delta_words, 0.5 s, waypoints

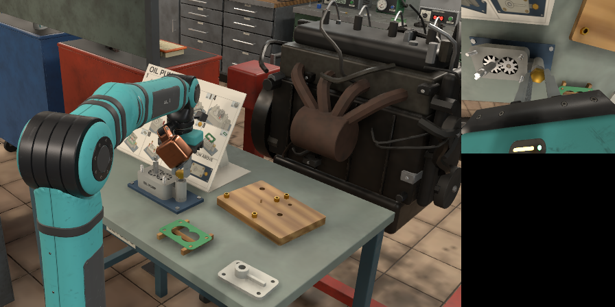R -110 644 1260, 0 100 1, 91 0 -41, 25. Camera 1583, 2 42 91, 100 -4 0

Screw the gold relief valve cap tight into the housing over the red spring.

R down 9 near 1 tipnear 1 ccw 1 close 25
